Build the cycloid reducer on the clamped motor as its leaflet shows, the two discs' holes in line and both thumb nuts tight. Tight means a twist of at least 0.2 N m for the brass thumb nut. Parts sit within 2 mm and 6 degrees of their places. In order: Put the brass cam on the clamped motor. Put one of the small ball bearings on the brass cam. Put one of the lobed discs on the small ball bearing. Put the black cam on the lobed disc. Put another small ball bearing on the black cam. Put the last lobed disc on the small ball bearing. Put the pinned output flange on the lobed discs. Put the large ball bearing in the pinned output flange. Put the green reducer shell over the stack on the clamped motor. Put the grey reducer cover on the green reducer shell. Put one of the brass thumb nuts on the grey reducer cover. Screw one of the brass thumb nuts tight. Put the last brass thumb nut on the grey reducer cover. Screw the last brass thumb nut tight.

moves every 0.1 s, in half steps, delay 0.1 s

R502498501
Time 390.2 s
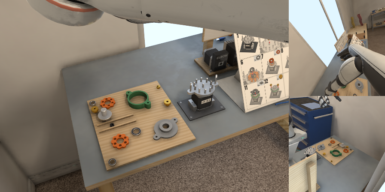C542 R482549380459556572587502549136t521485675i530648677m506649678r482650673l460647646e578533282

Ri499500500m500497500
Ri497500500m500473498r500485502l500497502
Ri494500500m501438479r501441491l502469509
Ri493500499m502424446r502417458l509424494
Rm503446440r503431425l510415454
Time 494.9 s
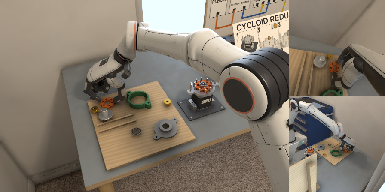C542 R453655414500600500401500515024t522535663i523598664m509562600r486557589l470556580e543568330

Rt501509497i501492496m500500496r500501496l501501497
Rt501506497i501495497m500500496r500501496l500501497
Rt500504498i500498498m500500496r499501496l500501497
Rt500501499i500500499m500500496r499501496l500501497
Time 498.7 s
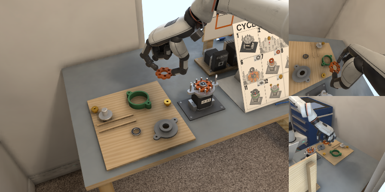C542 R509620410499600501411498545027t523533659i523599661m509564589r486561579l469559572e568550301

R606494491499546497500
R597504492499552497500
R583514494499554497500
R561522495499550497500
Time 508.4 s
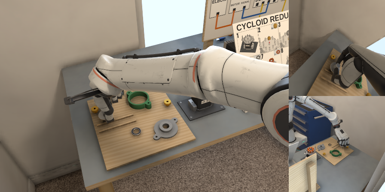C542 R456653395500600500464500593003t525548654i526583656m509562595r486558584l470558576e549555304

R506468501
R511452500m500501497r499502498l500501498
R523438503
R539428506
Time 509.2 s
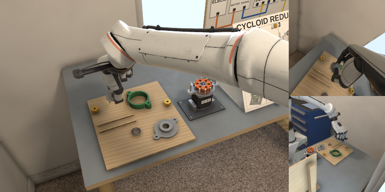C542 R468631397499600500463499593004t525549654i526583656m509564589r486561580l469559572e559551297

R602452515499498497500
R604460516
R604468516499498497500
R607476515
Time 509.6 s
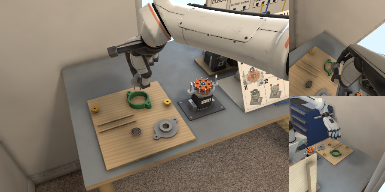C542 R489621401499600500461500592004t525549654i526583656m509564589r486561579l469559572e569549289

R613484516
R610488517501498498500
R607496515
R607504515499498497500
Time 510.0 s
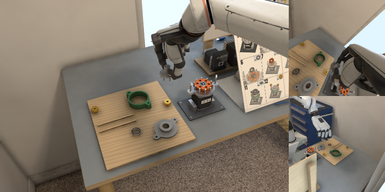C542 R512617404499600500460499592004t525549654i526583656m509564589r486561579l469559572e574548282

R594514514
R581522513
R563528510
R543530505
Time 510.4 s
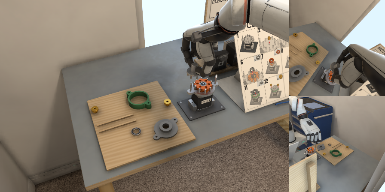C542 R532619408499600500459500591004t525549654i526583656m509564589r486561579l469559572e575549279

R527530503
R513524501
R504514502
R500504500
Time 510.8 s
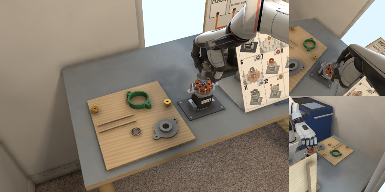C542 R539626409499600500459500591004t525549654i526583656m509564589r486561579l469559572e574549279

hold
hold
R501498498500498500500
hold
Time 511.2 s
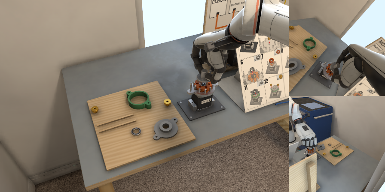C542 R539626409500600500459500591004t525549654i526583656m509564589r486561579l469559572e574549279

hold
hold
R500502500503504499500
R501504498504506500500
R501508498504504502500
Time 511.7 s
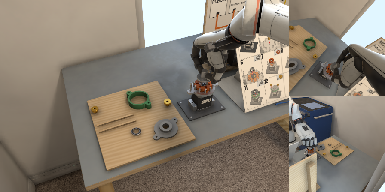C542 R539627409500600501459500591004t525549654i526583656m509564589r486561579l469559572e574549279

R503510499502502501500
R502510501
R501506498
R501502498
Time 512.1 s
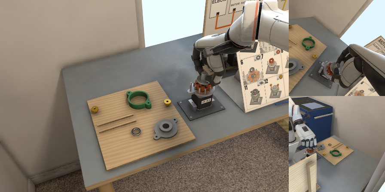C542 R539629409500600502461498592004t525549654i526583656m509564589r486561579l469559572e575549278

hold
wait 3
R500504500
R500510500502502501500
R500512500
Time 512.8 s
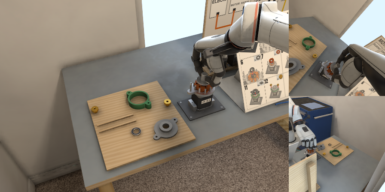C542 R539630409500600502461498592004t525549654i526583656m509564589r486561579l469559572e575549278

R501510498500500500500
Rt502509497i501492497
R500502500t502507498i501494498
Rt500502499i500498499
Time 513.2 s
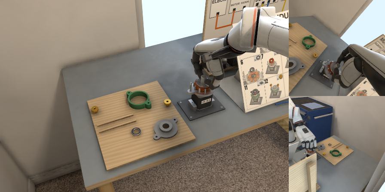C542 R539632409500600502462498592004t525549654i526584656m509564589r486561579l469559572e575549278

Rt499499500i500500499
Rt500498500i500501500
Rt500498500i500501500
Rt500498500i500502500
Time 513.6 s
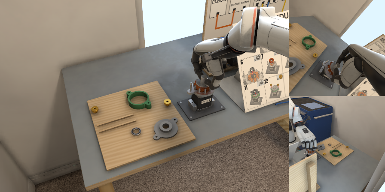C542 R539632409500600502462498592006t524547654i526585656m509564589r486561579l469559572e575549278

Rt500497499i500502499
Rt500498499i500502499
Rt500499500i499502500m500498507r500499502l500499502
Rt500500501i499502501m500497510r500497509l501497508
